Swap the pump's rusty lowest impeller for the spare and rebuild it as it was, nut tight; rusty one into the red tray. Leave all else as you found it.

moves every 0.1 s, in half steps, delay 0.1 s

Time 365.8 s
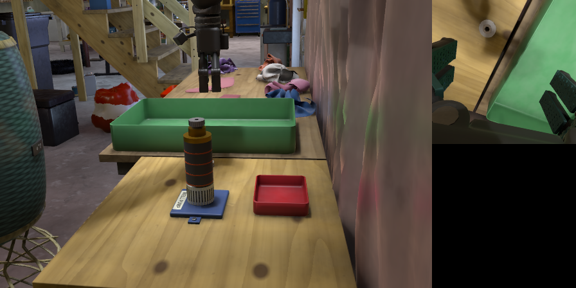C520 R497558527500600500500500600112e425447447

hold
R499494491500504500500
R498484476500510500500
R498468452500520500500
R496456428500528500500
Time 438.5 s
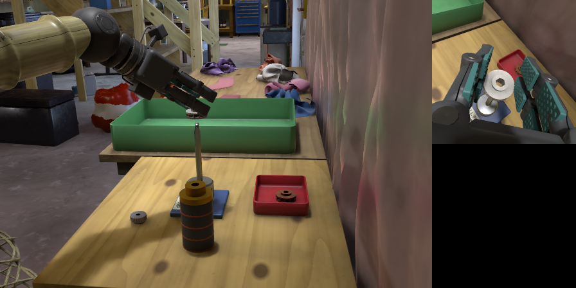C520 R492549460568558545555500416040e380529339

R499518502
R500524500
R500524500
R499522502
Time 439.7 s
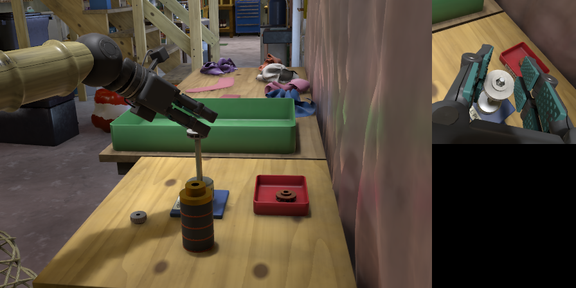C520 R491559460568558545555500416040e380531338

R499540502e500522494
R499560502
R500570500
R499570502
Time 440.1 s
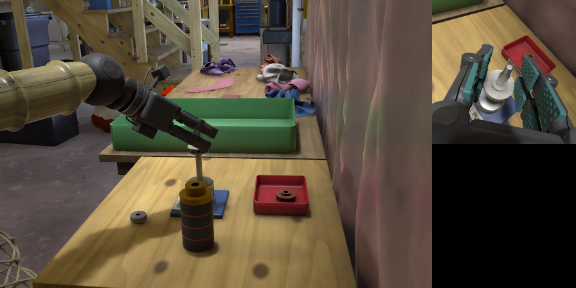C520 R491569460568558545555500416040e381535338

R499564502
R499546502
R499526502
R499518502e503514499
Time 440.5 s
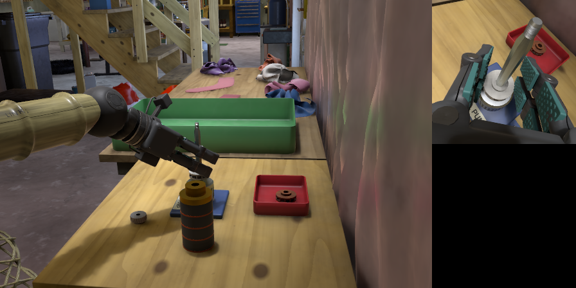C520 R492581460569557545555500416040e382539337

R500518500
R500512500
hold
hold
R499506502500500500518
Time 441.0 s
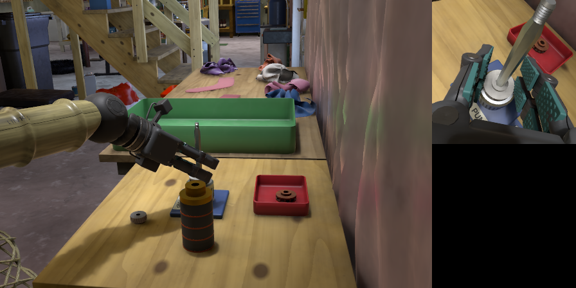C520 R491583460568558545555500416040e382541337

hold
hold
hold
hold
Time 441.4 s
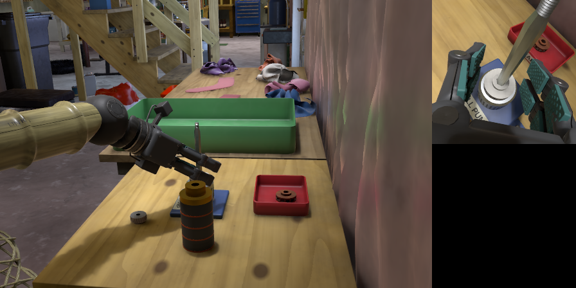C520 R491584460568558545555500416058e382541337

R500498500
hold
hold
hold
R486492493
